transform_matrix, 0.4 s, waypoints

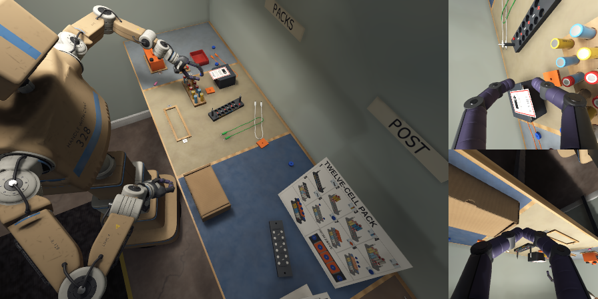R 337 -155 986, 34 50 -80, -83 56 0, 0, tips 0 -8 146, 0 5 147. L 501 459 998, 78 -23 -59, -60 3 -80, 24, tips 0 20 146, 0 -20 147. Base. Camera 502 -524 1869, 8 50 -86, 99 -11 3
right matrix: -0.448 -0.826 0.342 0.337 -0.659 0.563 0.499 -0.155 -0.605 -0.002 -0.796 0.986; gripper: 0.000; thumb: 0.000 -0.008 0.146; index: 0.000 0.005 0.147
left matrix: -0.198 -0.600 0.775 0.501 -0.974 0.031 -0.225 0.459 0.111 -0.800 -0.590 0.998; gripper: 0.024; thumb: 0.000 0.020 0.146; index: 0.000 -0.020 0.147
base: 0.000 0.000 0.000

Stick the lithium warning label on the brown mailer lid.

right matrix: -0.448 -0.826 0.341 0.337 -0.658 0.563 0.500 -0.155 -0.606 0.000 -0.796 0.986; thumb: 0.000 -0.006 0.145; index: 0.000 0.001 0.145
left matrix: 0.050 -0.568 0.822 0.519 -0.966 -0.238 -0.106 0.512 0.255 -0.788 -0.560 0.987
